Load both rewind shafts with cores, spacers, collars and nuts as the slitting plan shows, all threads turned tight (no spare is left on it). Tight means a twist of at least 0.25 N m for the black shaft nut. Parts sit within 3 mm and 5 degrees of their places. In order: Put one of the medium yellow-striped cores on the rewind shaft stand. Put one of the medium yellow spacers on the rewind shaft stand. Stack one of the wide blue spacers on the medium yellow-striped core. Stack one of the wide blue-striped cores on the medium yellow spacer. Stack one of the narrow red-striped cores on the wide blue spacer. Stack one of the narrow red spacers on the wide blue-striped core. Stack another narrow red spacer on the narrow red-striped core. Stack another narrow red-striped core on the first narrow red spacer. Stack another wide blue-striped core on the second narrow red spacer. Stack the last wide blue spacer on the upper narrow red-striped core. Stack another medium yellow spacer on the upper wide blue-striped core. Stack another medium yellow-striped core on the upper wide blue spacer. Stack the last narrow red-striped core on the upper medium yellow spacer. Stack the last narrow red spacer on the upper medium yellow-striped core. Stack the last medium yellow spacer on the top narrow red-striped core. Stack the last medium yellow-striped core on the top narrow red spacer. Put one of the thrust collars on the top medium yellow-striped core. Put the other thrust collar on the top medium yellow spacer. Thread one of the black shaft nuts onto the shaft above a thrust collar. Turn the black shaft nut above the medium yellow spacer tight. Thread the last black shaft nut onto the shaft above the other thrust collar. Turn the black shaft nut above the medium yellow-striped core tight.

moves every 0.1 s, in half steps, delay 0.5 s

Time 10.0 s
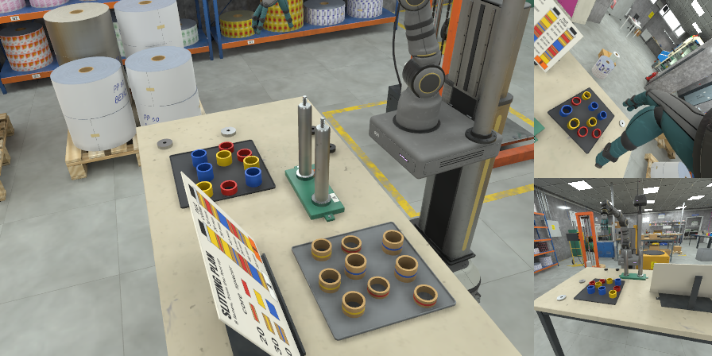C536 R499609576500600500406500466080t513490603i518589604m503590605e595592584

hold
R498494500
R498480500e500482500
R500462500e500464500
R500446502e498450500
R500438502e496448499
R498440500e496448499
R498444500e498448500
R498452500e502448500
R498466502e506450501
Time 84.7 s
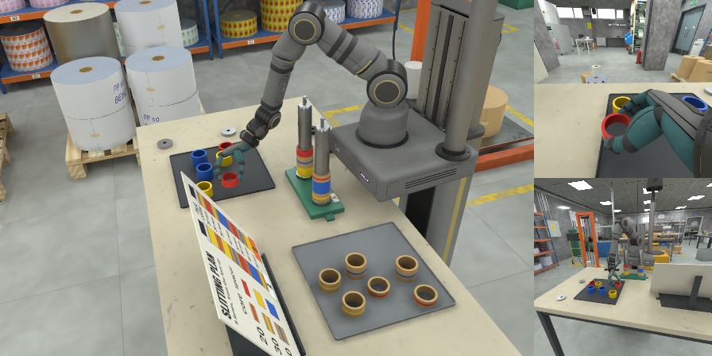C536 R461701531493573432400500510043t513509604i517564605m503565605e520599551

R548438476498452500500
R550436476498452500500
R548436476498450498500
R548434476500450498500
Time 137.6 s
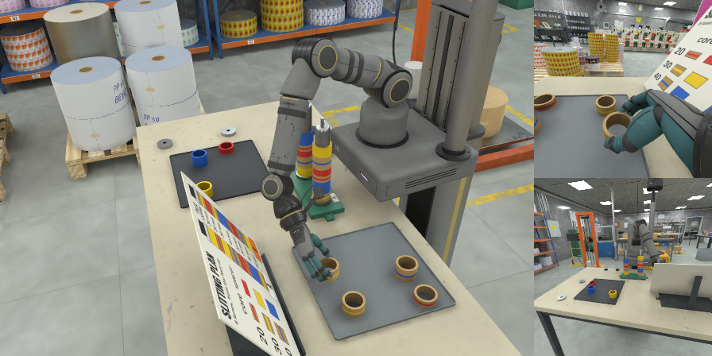C536 R522700438563577487480500402042t513511604i518564605m503566605e521606511

R471424609
R473424609
R477424608502500498500
R479422608502502498500
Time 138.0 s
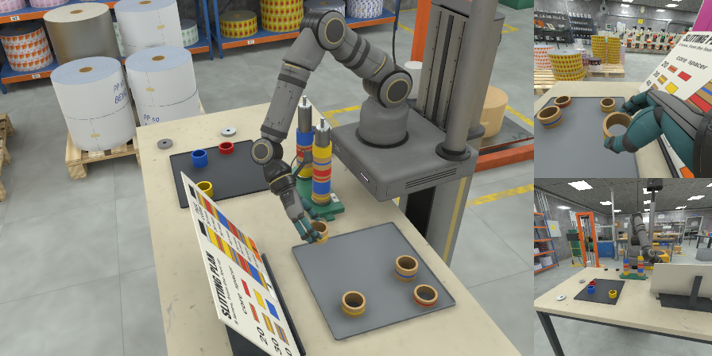C536 R517685455563577488482499402042t513511604i518564605m503566605e527594521

R481422608500502498500
R483420609500504500500t503521496
R487420609
R494420608500504498500
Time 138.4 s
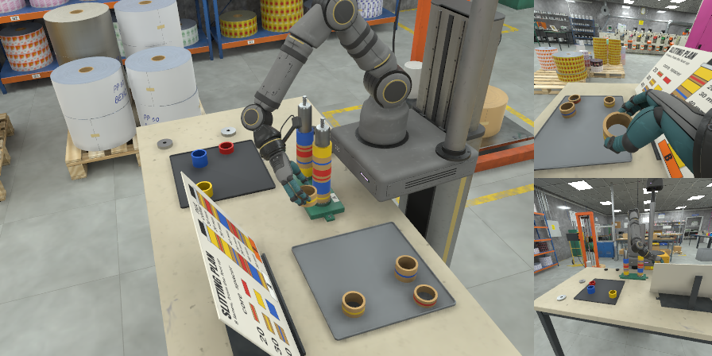C536 R512672473563577488483499402042t512511604i518564605m503566605e534585530

R497422611500504498500
R501426613500506498500
R507430616500506498500
R514440619500508498500
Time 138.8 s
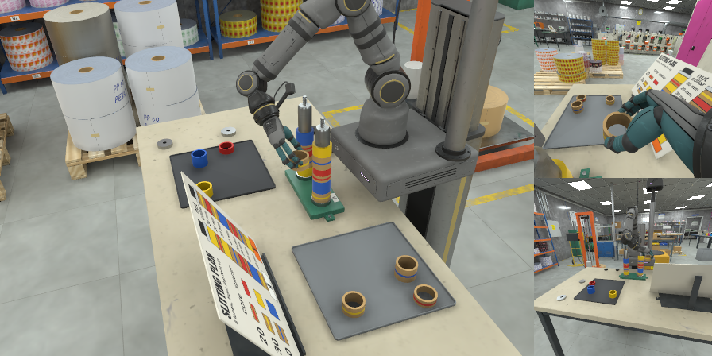C536 R509659492562577487480500402042t513510604i518564605m503565605e543579536

R522450620500508498500
R529464617500508498500
R530476607500508498500
R527488584t500521497m500492499
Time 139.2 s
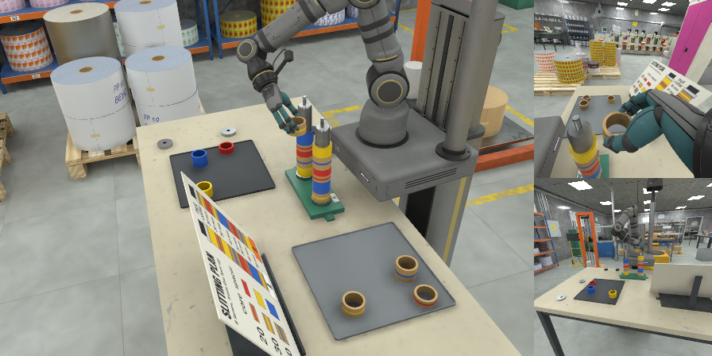C536 R509646510562577485477500403042t514510604i518564605m503565605e552575540

R521498557500504498500
R512502532
hold
hold
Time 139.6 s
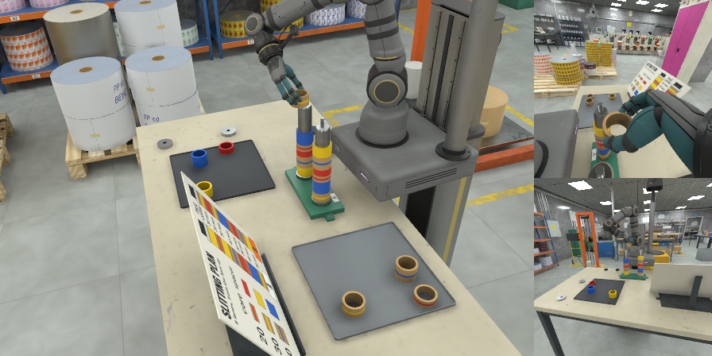C536 R513638530561577481472500404042t514510604i518564605m503565605e558574542

hold
hold
R498500500
hold
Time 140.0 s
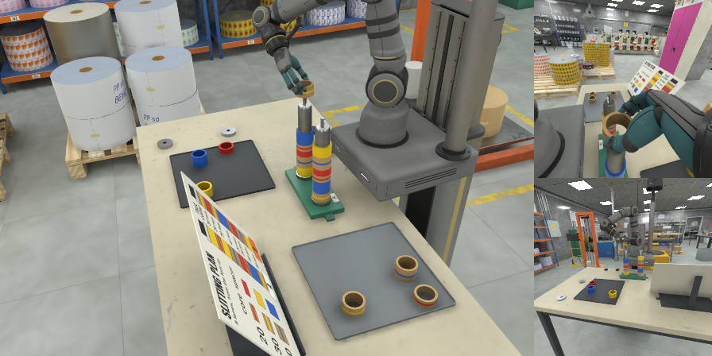C536 R517637540561577480469500405042t513510605i518564605m503565606e559574544

R496502499
hold
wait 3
R500522500
R500544502
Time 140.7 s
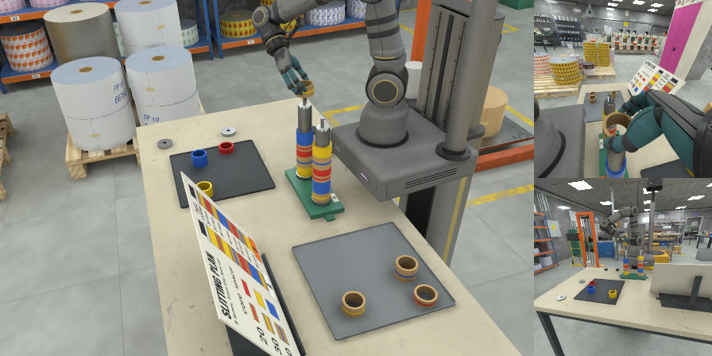C536 R517637540561576480469500405042t513510605i518564605m503565606e559574544

R500560502
R498564502
R498572500
R498580500
R500582500
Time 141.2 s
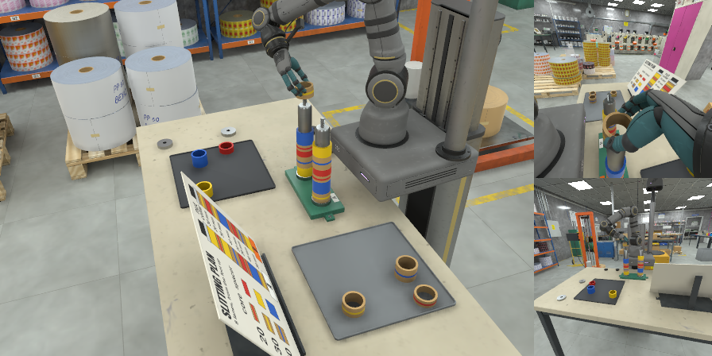C536 R517639540561576480469500405042t513510605i518564605m503565606e558574544

R498574500
R498556500
R498538500t501517498i499490499m501494499
R498520502t500506500i500497500m500498500
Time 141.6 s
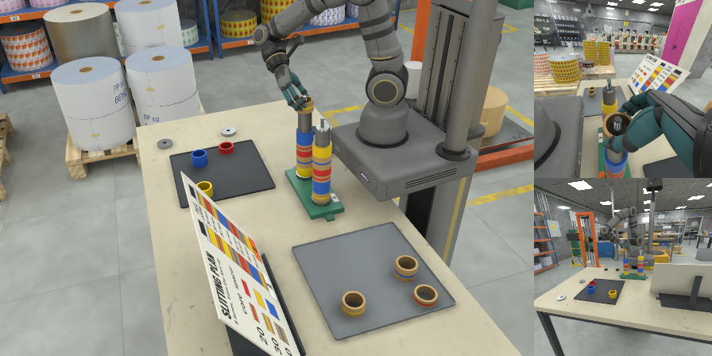C536 R517651540562576480469500405042t513510605i518564605m503565606e554575546

Rt500499500i500501500m500501500
Rt500499500i500501500
R498500500t500499500i500502500m500502500
Rt500498500i500502500m500502500
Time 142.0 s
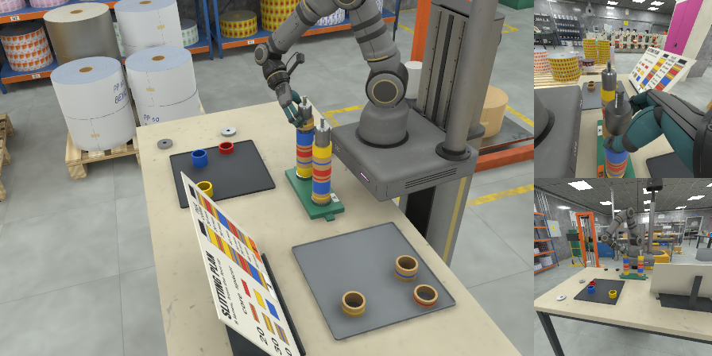C536 R517663540562576480469500405042t513510605i518564605m503565606e547578548

Rt500495500i500506500m500507500
Rt499491500i500511500m500511500
Rt499494500
Rm500505500
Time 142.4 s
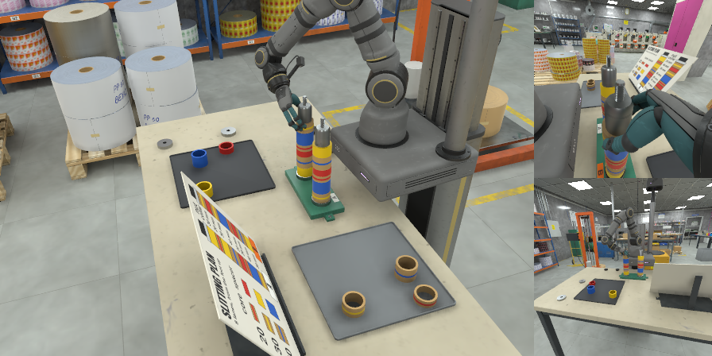C536 R517665540561576480469500405046t514508605i518566605m504567606e545579549

Ri499502500
Rt500501500
Rm500500499
hold
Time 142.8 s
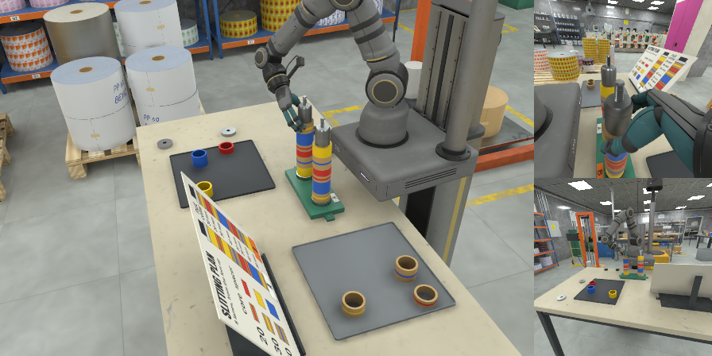C536 R516665540561576480469500405060t513502605i518574606m503575606e545579549

hold
R473496504502496500500
R447492505502492500500
R433496489500478500500
R440506468500466500500
R457514446500458502500
R473518434500454502500
R487520428500454502500
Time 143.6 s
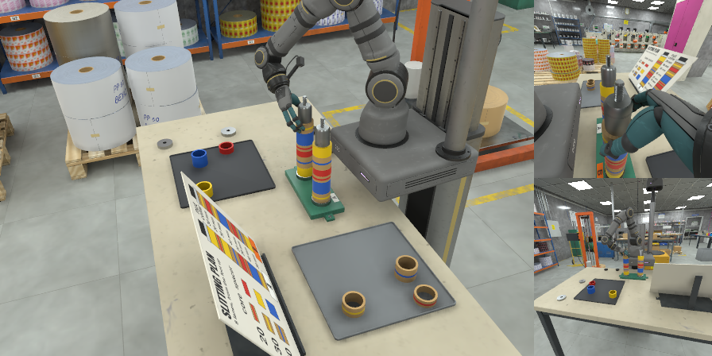C536 R516665540561577480470500405064t513501605i517578605m503578605e545579549

R498522423500452502500
R511524417500452502500
R522526408500452502500e483514449
R535526402500454502500
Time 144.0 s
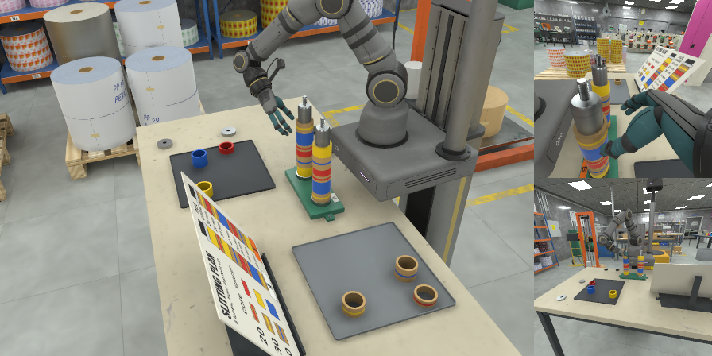C536 R505665537564577491486500401064t513501605i517578605m503578605e536584548

R544526395500454502500
R557526391500454500500
R567530390500454500500
R575530389498454500500
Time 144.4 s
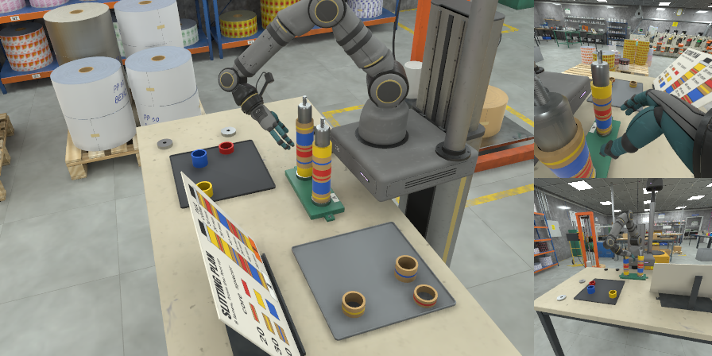C536 R504669524563577510515500401064t513501605i517578605m503578605e531587543

R579530394498454502500
R578528401498456502500
R572526413498460502500
R557520433498468500500
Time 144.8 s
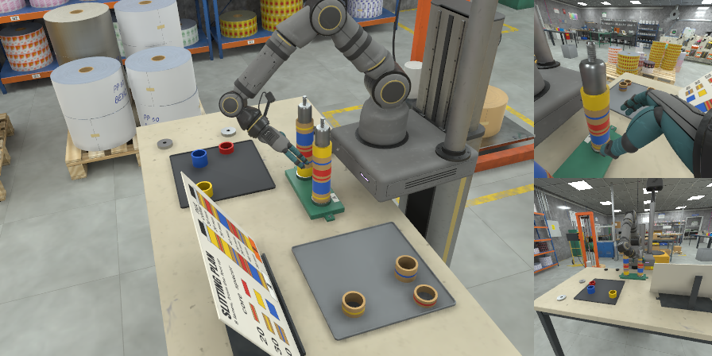C536 R511674507557578527542501409064t513501605i517578605m503578605e529589533

R540514455500478500500
R524508475
hold
hold
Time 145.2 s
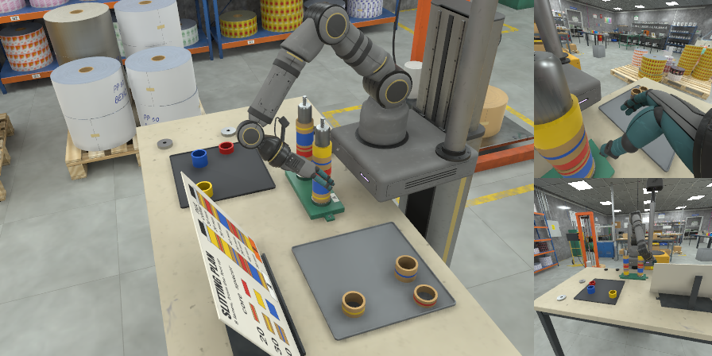C536 R524679489547578541566500424064t513501605i517578605m503578605e529592523

R500498502498500500500
hold
hold
B500501500
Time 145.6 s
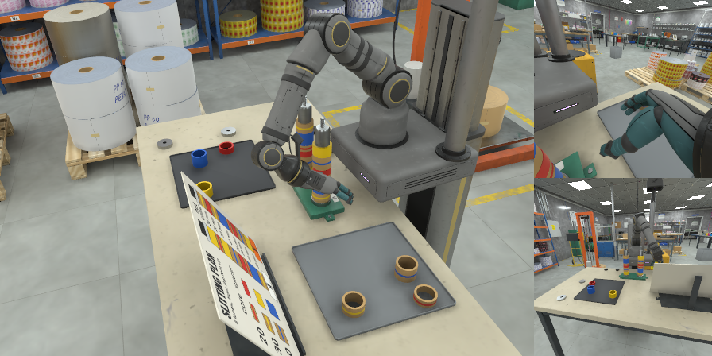C536 R532682479540578548577500436064t513501605i517578605m503578605e529594516

B502509500
B506523500
B510538500
B513548500
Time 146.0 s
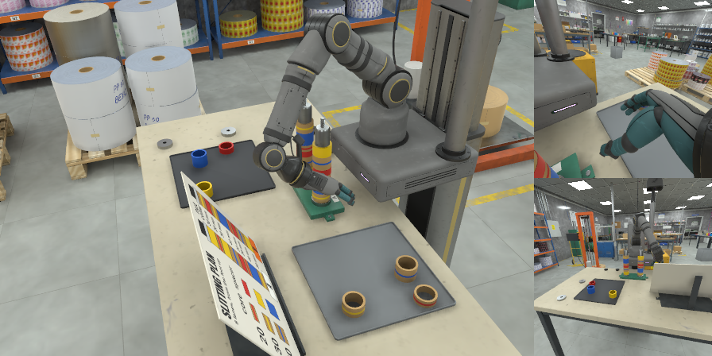C536 R532682479540578548577500436064t513501605i517578605m503578605e529594516

B514552500
B513548500
B510538500
B506522499
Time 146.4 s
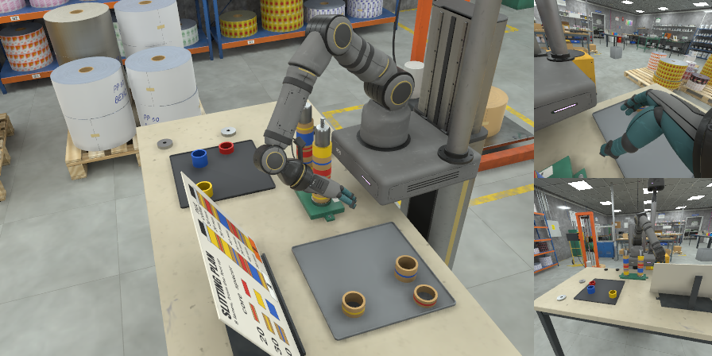C536 R533682473540578547577500436064t513501605i517578605m503578605e529594512

hold
hold
hold
hold
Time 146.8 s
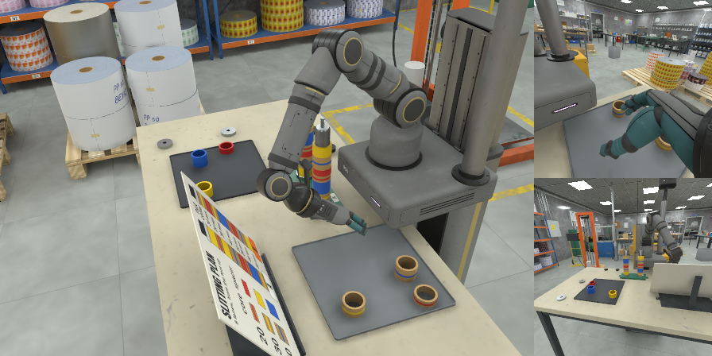C536 R535682451540578548577500436064t513501605i517578605m503578605e531594490

hold
hold
hold
R519506480500490500500
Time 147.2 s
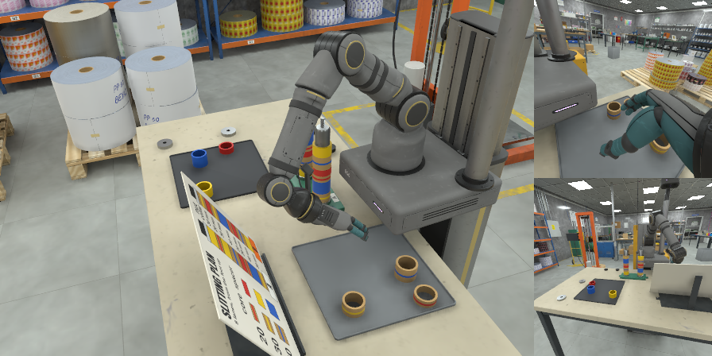C536 R535682448540578548577500436064t513501605i517578605m503578605e531594485

R540512459500478500500
R568520432500466500500
R584524418498460500500
R597528412498456500500
R602528413498454502500
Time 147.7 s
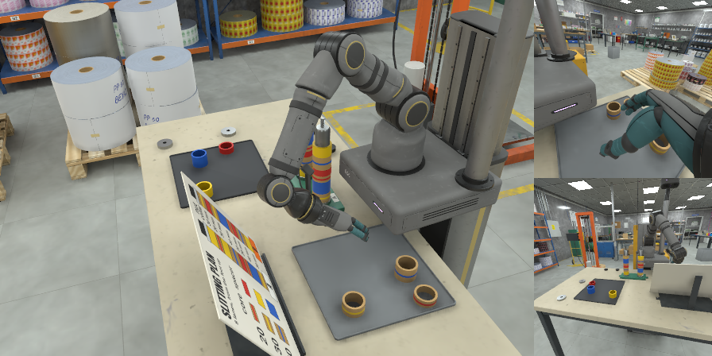C536 R535682448540578548577500436064t513501605i517578605m503578605e531594485

R608530416498454502500
R608532420498456500500
R603538427498460500500
R591540441498464500500
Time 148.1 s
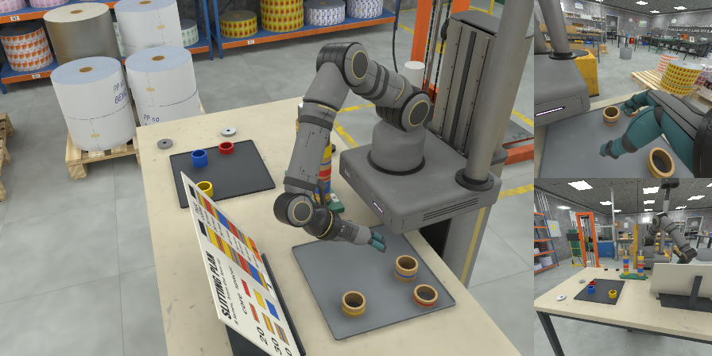C536 R544685438532578554586500449064t513501605i517578605m503578605e532599476

R565542466498474500500
R538538489498484500500
R516526502
hold
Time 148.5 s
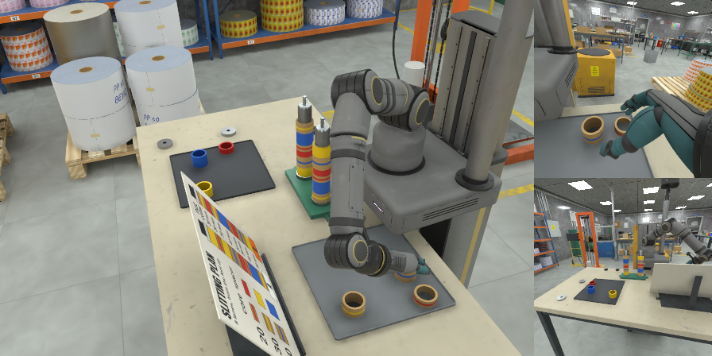C536 R562690423515579560597500475064t513501605i517578605m503578605e538609461

hold
R498500502
hold
hold
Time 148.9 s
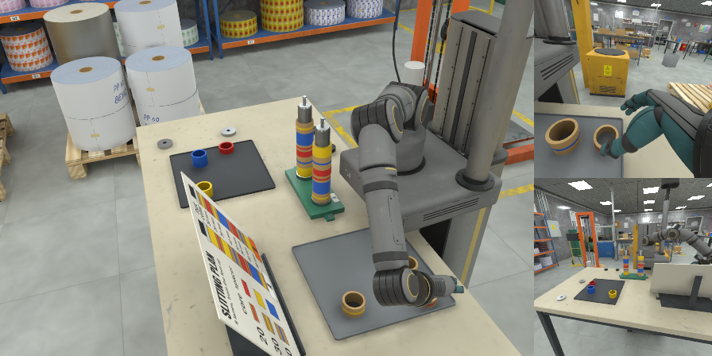C536 R574698415505579562600500492064t513501605i517578605m503578605e546619452

hold
R500498502
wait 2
R500514512
R499532520
